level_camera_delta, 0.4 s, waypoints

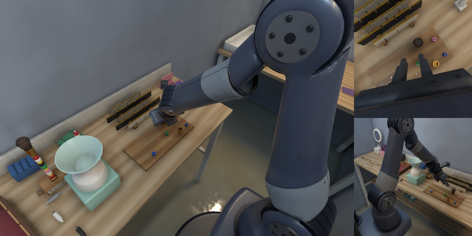R -7 548 498, -13 87 48, 86 -14 49, 28. Base. Camera 659, 6 73 68, 100 -8 0

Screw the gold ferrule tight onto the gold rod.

R550521509463537494501 B500500500
